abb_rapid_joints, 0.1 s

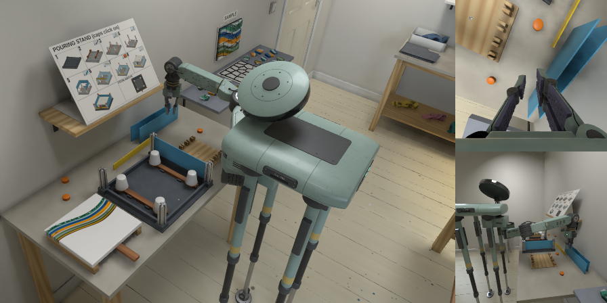R joints 65 110 -85 75 -70 99 -105, 754 -243 976, 1 2 -100, 88 47 2, 20. Torso joints 609. Base. Camera -291 1098 2085, 36 -70 -62, -84 -53 11
MoveAbsJ [65.1,110.0,-85.4,75.2,-70.5,98.5,-105.2], vmax, fine, tool0;
g_MoveTo 20.0;
Set_torso [609.1];
Set_base [0.0,0.0,0.0];

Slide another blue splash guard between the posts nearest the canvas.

MoveAbsJ [61.0,109.8,-87.8,70.3,-71.0,98.2,-98.1], vmax, fine, tool0;
Set_base [-0.1,0.1,0.0];
